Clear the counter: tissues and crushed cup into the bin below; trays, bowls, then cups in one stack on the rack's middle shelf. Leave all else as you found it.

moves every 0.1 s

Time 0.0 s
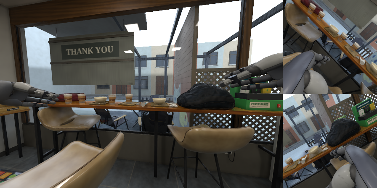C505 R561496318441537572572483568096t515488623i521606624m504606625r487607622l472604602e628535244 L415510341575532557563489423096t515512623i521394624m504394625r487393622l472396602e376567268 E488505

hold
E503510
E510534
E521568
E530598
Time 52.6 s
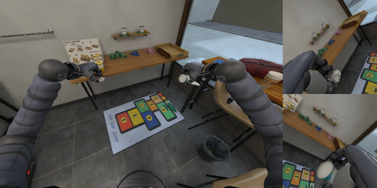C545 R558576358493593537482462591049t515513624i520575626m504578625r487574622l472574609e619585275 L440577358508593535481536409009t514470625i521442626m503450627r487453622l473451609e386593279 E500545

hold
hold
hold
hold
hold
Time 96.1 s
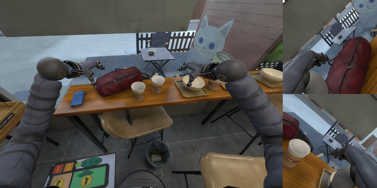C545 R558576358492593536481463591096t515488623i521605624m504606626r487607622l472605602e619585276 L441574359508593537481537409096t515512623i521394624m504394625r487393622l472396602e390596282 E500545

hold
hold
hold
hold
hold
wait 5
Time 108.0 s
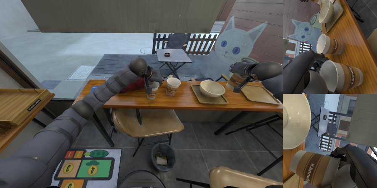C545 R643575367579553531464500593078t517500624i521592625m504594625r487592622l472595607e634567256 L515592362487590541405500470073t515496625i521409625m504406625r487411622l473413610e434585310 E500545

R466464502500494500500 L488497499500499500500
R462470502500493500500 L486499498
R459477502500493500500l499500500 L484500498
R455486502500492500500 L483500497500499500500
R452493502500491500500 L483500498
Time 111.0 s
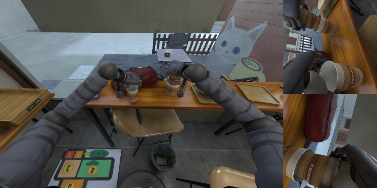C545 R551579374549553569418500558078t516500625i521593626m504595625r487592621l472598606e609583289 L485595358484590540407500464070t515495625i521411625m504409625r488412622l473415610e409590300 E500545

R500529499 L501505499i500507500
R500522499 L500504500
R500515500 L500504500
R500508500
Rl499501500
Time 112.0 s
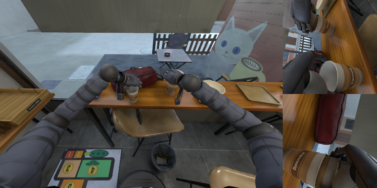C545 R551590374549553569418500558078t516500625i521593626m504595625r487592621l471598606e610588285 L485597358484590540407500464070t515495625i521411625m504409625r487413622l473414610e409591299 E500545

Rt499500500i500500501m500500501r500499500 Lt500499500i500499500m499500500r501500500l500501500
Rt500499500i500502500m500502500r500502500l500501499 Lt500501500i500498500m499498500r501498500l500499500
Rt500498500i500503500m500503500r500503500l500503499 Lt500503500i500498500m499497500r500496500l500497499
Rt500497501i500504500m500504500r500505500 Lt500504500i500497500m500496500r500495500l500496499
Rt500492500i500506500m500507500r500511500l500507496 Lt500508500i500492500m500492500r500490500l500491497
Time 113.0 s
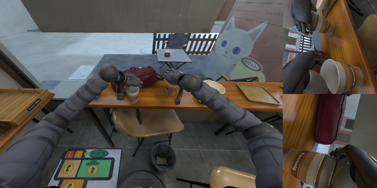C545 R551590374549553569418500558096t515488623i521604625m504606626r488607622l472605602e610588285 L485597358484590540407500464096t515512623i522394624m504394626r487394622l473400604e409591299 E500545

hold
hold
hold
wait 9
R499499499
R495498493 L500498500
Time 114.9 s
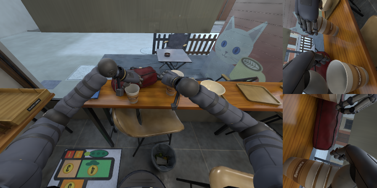C545 R543587363549553570418500557096t515488623i521606624m504606626r488607622l472605602e608589287 L485590358485590540407500464096t515512623i522394624m504394626r487393622l472396602e409588302 E500545

R488494483 L500485500
R494497492 L500493500
hold
hold
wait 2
L500500499
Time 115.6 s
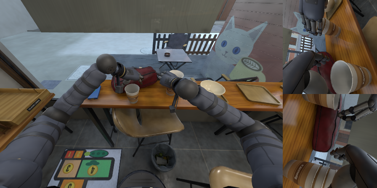C545 R541585360549553569418500558096t515488623i521606624m504606626r488607622l472605602e606590289 L485587358484590540407500464096t515512623i522394624m504394626r487393622l472396602e410586303 E500545

hold
hold
R506488500499501502500 L506498500502501500500
R515468502498503504500 L515494499504503500500
R525462503497506507500 L522492497505504501500
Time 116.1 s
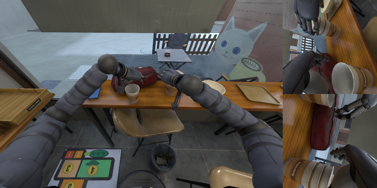C545 R544579360549555568419499559096t515488623i521606624m504606626r488607622l472605602e607587290 L488586357485589543406501466096t515512623i521394624m504394626r487393622l472396602e412586304 E500545

R534472504495508510500 L523492497505504501500
R541485505494510512500e518487488 L523492497506504501500
R545492506494511512500 L523493498506504501500
R546497506494511513500 L523494497506504501500
R547498506494511514500 L522496498505504501500
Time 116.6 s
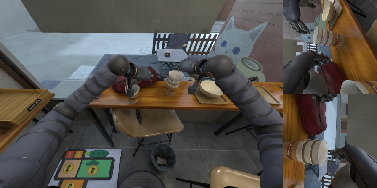C545 R565572362546572552432490573096t515488623i521606624m504606626r488607622l472605602e616581283 L500583356487584553404502473096t515512623i521394624m504394626r487393622l472396602e419584308 E500545

R548498506494512513500 L523497498506504500500
R548498506493512513500 L523498498506504501500
R548499506493511513500 L523499497506504501500
R548499506494511513500 L524499497506504501500
R548498506494511513500 L524500498506504501500
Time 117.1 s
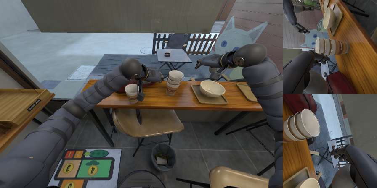C545 R591572365535587534453485587096t515488623i521606624m504606626r488607622l472605602e623578275 L513581356490578562402503480096t515512623i521394624m504393626r487393622l472396602e428584310 E500545

R548498506494512514500 L523500498506504501500
R548499506494512513500 L523501498506504500500
R548499506494511513500 L523501498506504501500
R548498506494511513500 L523501497506504501500
R548499506494512513500 L523502497506504501500
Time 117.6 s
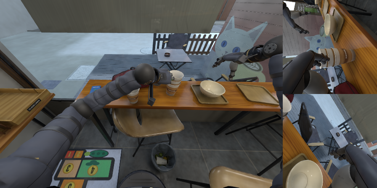C545 R616572368517597517476487596096t515488623i521606624m504606626r488607622l472605602e625574274 L526581355493570571401503488096t515512623i521394624m504393626r487393622l472396602e436584311 E500545

R548500506493512513500 L522504498506504501500
R548500506494511513500 L521505498506504501500
R545505505494511513500 L521507498505504500500
R540512505494511512500 L521508498505504500500
R532522504495508509500 L520510498505504501500
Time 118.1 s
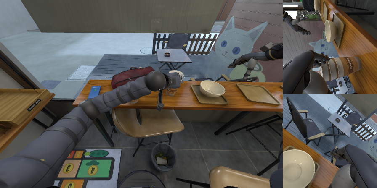C545 R640574370494600504499496600096t515488623i521606624m504606626r488607622l472605602e622567280 L538584354497562578400502495096t515512623i521394624m504393626r487393622l472396602e443585311 E500545

R523533503497505505500 L519512498505504501500
R516543501499503502500 L518514498504503501500
R511550500499502501500 L519515498504503500500
R510553500499502501500 L519515498505503500500
R508554501499502502500 L518515498505504501500e508503498
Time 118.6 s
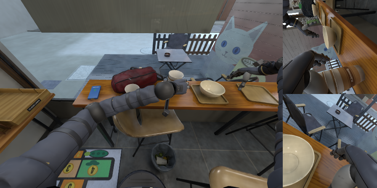C545 R648597371487599501505500600096t515488623i521606624m504606626r488607622l472605602e621573279 L548591353501556583400501501096t515512623i521394624m504393626r487393622l472396602e449589309 E500545

R506540501 L513511499504503501500e504498501
R502518501500501500500
hold
hold
hold
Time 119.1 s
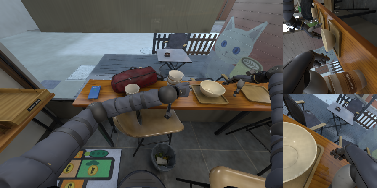C545 R650608371486599500506500600096t515488623i521606624m504606626r488607622l472605602e621577279 L552594353503553585400500504096t515512623i521394624m504393626r487393622l472396602e450588309 E500545

hold
hold
hold
hold
hold
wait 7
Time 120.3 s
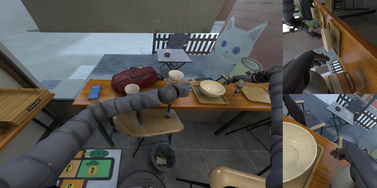C545 R650608371486599500506501600096t515488623i521606624m504606626r488607622l472605602e621577279 L552594353503553585400500504096t515512623i521394624m504393626r487393622l472396602e450588309 E500545

hold
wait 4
L501503512e500493503
L502506525499500500500e499484507
L501507529e500483507
L501506526e501490504
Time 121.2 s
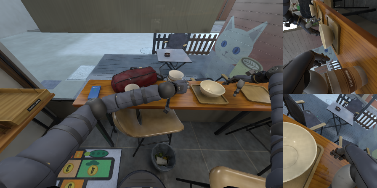C545 R650608371486599500506501600096t515488623i521606624m504606626r488607622l472605602e621577279 L552596363503554584400500503096t515512623i521394624m504393626r487393622l472396602e450583311 E500545

L501506523e501489504
L501505522e501485505
L500505522e501482506
L500505520e502483505
L500503513e502489503
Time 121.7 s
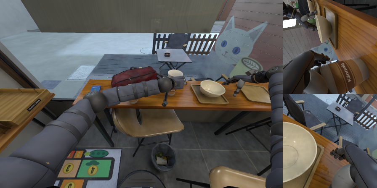C545 R650608371486599500506501600096t515488623i521606624m504606626r488607622l472605602e621577279 L553599374503553585400500504096t515512623i521394624m504393626r487393622l472396602e451575314 E500545

hold
hold
L499499499
hold
hold
hold
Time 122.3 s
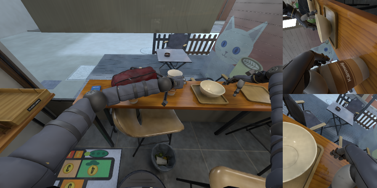C545 R650608371486599500506501600096t515488623i521606624m504606626r488607622l472605602e621577279 L553599375503553584400500504096t515512623i521394624m504393626r487393622l472396602e451574314 E500545

hold
hold
Lt500487501i500512501m500509499r500508500l500506503
Lt500484501i500516501m500512499r500512500l500509505
Lt500486501i500513501m500512500r500511500
Lt500501500i500505500r500511500l501500500
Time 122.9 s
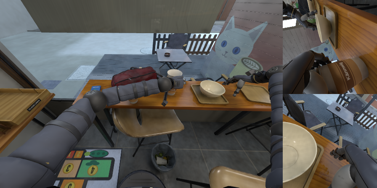C545 R650608371486599500506501600096t515488623i521606624m504606626r488607622l472605602e621577279 L553599375503553584400500504079t515501624i521408625m504406625r487405622l471403606e451574314 E500545

Li500499500m500506500r500504500l501495498
Lm500505500r500499500
Lt500494501i500501500m500499500r501500500l499500500
Lt500488501i499505500m500499500l500501501
Lt500485501i499507500m500502500r500501500l500501501
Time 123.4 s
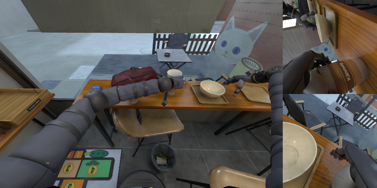C545 R650608371486599500506501600096t515488623i521606624m504606626r488607622l472605602e621577279 L553599375503553584400500504078t516501624i521409625m504407625r488407622l472401605e451574314 E500545

Lm500505500
Li500507501r500502500
Ll500501501
Lr500502500
hold
Ll500498499
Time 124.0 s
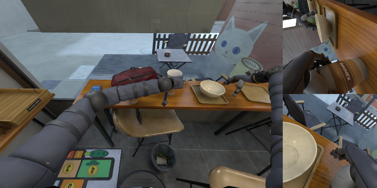C545 R650608371486599500506501600096t515488623i521606624m504606626r488607622l472605602e621577279 L553599375503553584400500504077t516501624i521409626m504408625r487407622l472402606e451574314 E500545

L498492499
L496477498
L490463497500499500500
L482457495500498500500t498488501r500502500l500498499
L474456493500497500500
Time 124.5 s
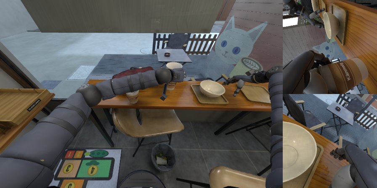C545 R650608371486599500506501600096t515488623i521606624m504606626r488607622l472605602e620577279 L547584373502553585400500502077t515501624i521410626m504408625r487407622l472399604e446568316 E500545

L470455492500497500500
L466460491500497500500
L463468490500497500500e466482499
L458478489500496500500e463486497
L452488488500496500500
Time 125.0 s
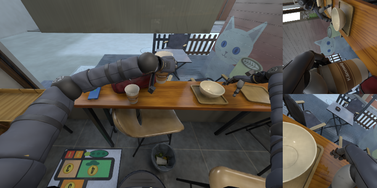C545 R650608371486599500506501600096t515488623i521606624m504606626r488607622l472605602e620576279 L527567367497553585400500496077t515501624i521410626m504408625r487407622l472399604e430558316 E500545

L449496486499495500500
L447498486499495500500
L447501486500495500500
R500500499 L446501486500495500500
L446501485500495500500
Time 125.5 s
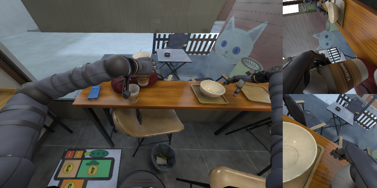C545 R650608371486599500506501600096t515488623i521606624m504606626r488607622l472605602e621577279 L498566360490553584401501488077t515501624i521410626m504408625r487407622l472399604e406559308 E500545

L446500486499496500500
L459501489499497501500t501488501r500503500
L480501495500498501500
L496501499
hold
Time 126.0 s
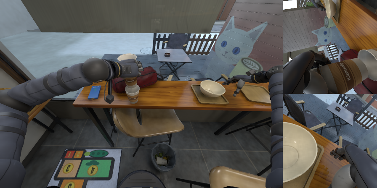C545 R650608371486599500506501600096t515488623i521606624m504606626r488607622l472605602e621577279 L485566356487553584401500484077t516501624i521410626m504408625r487408621l472399604e392560300 E500545

hold
hold
Lt499487501
hold
L500500500
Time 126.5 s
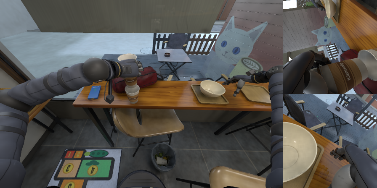C545 R650607371486599500506501600096t515488623i521606624m504606626r488607622l472605602e621577279 L485566356487553584401500484077t516501625i521410626m504408625r487408621l472399604e392560300 E500545

L500500500
hold
hold
L500514500e498505498
L500529500t498488501i500506500
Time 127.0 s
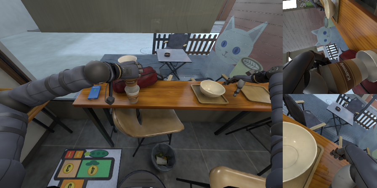C545 R650608371486599500506501600096t515488623i521606624m504606626r488607622l472605602e621577279 L485570356486553584401500484077t516501625i521410626m504408625r487407621l472399604e392561299 E500545

L500536500
L500535500
L500532500
L500528499
L500521499
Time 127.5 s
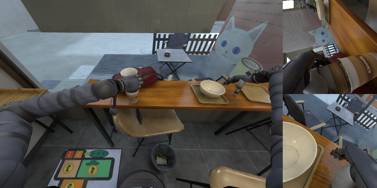C545 R650608371486599500506501600096t515488623i521606624m504606626r488607622l472605602e621577279 L485587356487553584401500484077t515501625i521410626m504408625r487407621l472399604e391571296 E500545

L500515500
L500508500
hold
hold
hold
hold
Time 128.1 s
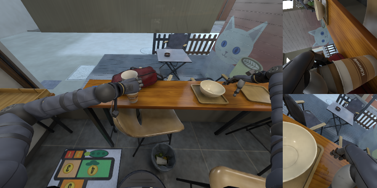C545 R650608371486599500506501600096t515488623i521606624m504606626r488607622l472605602e621577279 L485590356487553584401500484077t515501625i521410626m504408625r487407621l472399604e391574296 E500545

hold
L500500501
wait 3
Lt500494500i500503500m500502500r500502500
Lt500501500i500500501m500500501r500500501
Lt500501500i500498500m500498500r500498500l500499499
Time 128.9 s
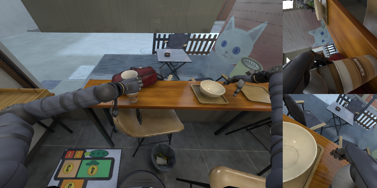C545 R650608371486599500506501600096t515488623i521606624m504606626r488607622l472605602e621577279 L485590356487553584401500484078t515502624i521409626m504408626r487407622l472399604e391574296 E500545

Lt500502500i500497500m500497500r500497500l500498499
Lt500503500i500496499m500496499r500496500l500497498
Lt500507500i500491500m500491500r500491500l500498499
Lt500508499i500491500m500489500r500489500
Li500494499
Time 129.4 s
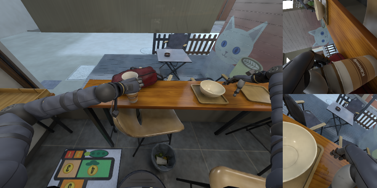C545 R650608371486599500506501600096t515488623i521606624m504606626r488607622l472605602e621577279 L485590356487553584401500484096t515510624i521398626m504398626r487397622l472397603e391574296 E500545

Li500496499
hold
hold
hold
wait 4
L500499499
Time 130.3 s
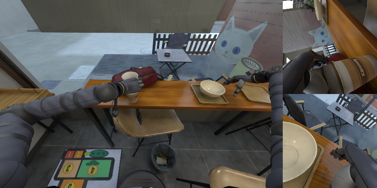C545 R650608371486599500506501600096t515488623i521606624m504606626r488607622l472605602e621577279 L485590356486553584401500484096t515512623i521396625m504394625r487393622l472396602e391573296 E500545

L500499498
L501498492
L502495482
L504493475
L504493473
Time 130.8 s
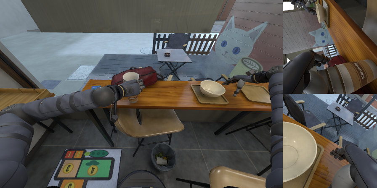C545 R650608371486599500506501600096t515488623i521606624m504606626r488607622l472605602e621577279 L486588348487553584401500484096t515512623i521396625m504394625r487393622l472396602e391574296 E500545

L504493473
L504493473499500500500e502494504
L503495479e502494504
L502498490e500499502
hold
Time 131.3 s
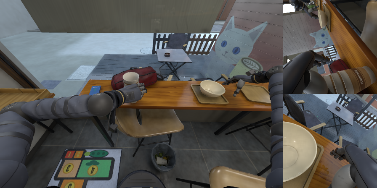C545 R650608371486599500506501600096t515488623i521606624m504606626r488607622l472605602e621577279 L488586338487554583401500484096t515512623i521396625m504394625r487393622l472396602e392573297 E500545

hold
hold
hold
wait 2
L501500499
hold
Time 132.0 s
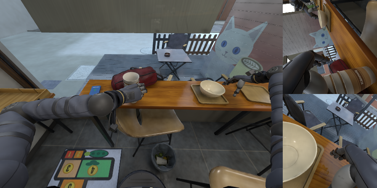C545 R650608371486599500506501600096t515488623i521606624m504606626r488607622l472605602e621577279 L488586338487554583401500484096t515512623i521396625m504394625r487393622l472396602e392573297 E500545

L500500500
hold
R500502500
R499512500
R498523501
R497525501501499501500
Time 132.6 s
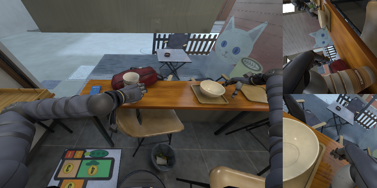C545 R649613371486599500506501600096t515488623i521606624m504606626r488607622l472605602e620579279 L488586339487554583401500484096t515512623i521396625m504394625r487393622l472396602e392573297 E500545

R495521501
R487512500
R479504499
R473500498
R468500498e504509487
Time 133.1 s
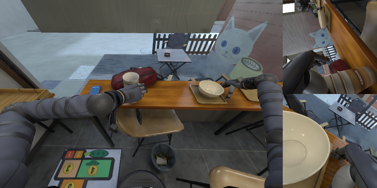C545 R641619371486599501506500600096t514488623i520606624m504606626r488607622l472605602e620585274 L488586339487554583401500484096t515512623i521396625m504394625r487393622l472396602e392573297 E500545

R466499499
R467499499
R467499498500500500500t502500500
R468499498i501500500
R468499498i502500500
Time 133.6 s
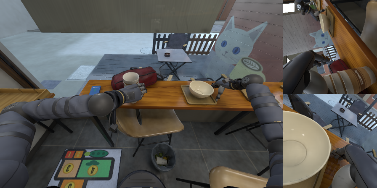C545 R624619370486599501506500600096t514488623i520606624m504606626r488607622l472605602e621589269 L488586339487554583401500484096t515512623i521396625m504394625r487393622l472396602e392573297 E500545

R468500498t502500500
R467500498
R467500498
R468499499
R469499499500501500500
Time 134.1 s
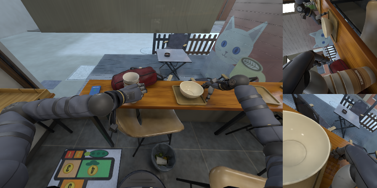C545 R607619369486599501506500600096t515488623i522606624m504606626r488607622l472605602e619593268 L488586339487554583401500484096t515512623i521396625m504394625r487393622l472396602e392573297 E500545

R473500499t502501499
R478500498t502502500
R483500499t503503500i500499500
R486499499t504503501
R491499500t503503501
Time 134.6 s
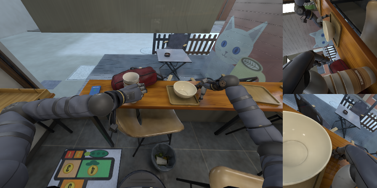C545 R596619369486599501507500600096t516491623i521606624m504606626r488607622l472605602e617595269 L488586339487554583401500484096t515512623i521396625m504394625r487393622l472396602e392573297 E500545

hold
hold
Rt501501501i500499501
Ri500500501
hold
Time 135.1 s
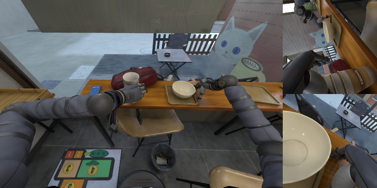C545 R595619369486599501507500600096t517492624i521605624m504606626r488607622l472605602e617595269 L488586339487554583401500484096t515512623i521396625m504394625r487393622l472396602e392573297 E500545

Rt498496500i500501500
L501500500500500499500
L508502505497495496500
Rt499499500 L515505510493490492500
L520507512492488491500
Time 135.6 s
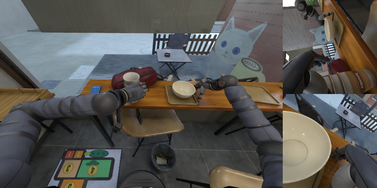C545 R596618369486599501507500600096t515488623i521606624m504606626r488607622l472605602e617595269 L491587341484559579403505477096t515512623i521396625m504394625r487393622l472396602e397575300 E500545

L520507512492487491500
L519506512492487490500
L518506512492487490500
L517506512492487490500
L518506512492487490500
